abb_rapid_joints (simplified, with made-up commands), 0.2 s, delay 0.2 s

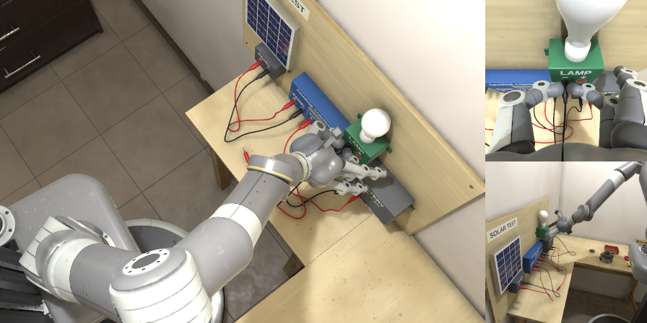R joints 61 35 58 131 32 -29 45, 665 -64 275, 78 3 -63, 4 -100 1, 4, tips 0 -16 157, 30 94 177, 0 11 161, -30 94 176. Torso joints 845. Base. Camera 272 -275 1388, 15 26 -95, 85 -52 0
MoveAbsJ [61.2,35.2,57.6,131.1,31.6,-28.7,45.1], v10, fine, tool0;
g_MoveTo 3.9;
Set_thumb [0.0,-16.2,157.3];
Set_index [30.3,94.3,176.6];
Set_middle [0.0,11.0,161.2];
Set_ring [-30.3,94.4,176.0];
Set_torso [844.7];
Set_base [0.0,0.0,0.0];

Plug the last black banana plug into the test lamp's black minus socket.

MoveAbsJ [66.9,36.6,60.6,133.2,25.6,-26.2,44.5], v150, fine, tool0;
g_MoveTo 16.2;
Set_thumb [0.0,-20.1,157.4];
Set_index [30.3,111.3,167.6];
Set_middle [0.0,18.5,160.1];
Set_ring [-30.3,110.4,167.0];
Set_base [0.1,0.0,0.0];
